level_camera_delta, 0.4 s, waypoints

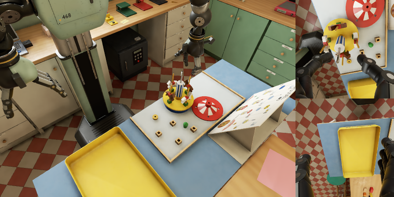R -338 415 355, 0 100 0, 78 0 62, 126, tips 0 -75 145, 23 74 147, 0 74 147, -23 74 147. L 184 548 658, 0 100 0, 34 0 -94, 46, tips 0 33 145, 23 -102 129, 0 -31 146, -23 -99 132. Base. Camera 811, -1 76 65, 100 2 0

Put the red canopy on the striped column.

R501500500500500500500t500500500i500500500m500500500r500500500 L597609475500550500501t500499500i500500500m500500500r500496497 B500500500
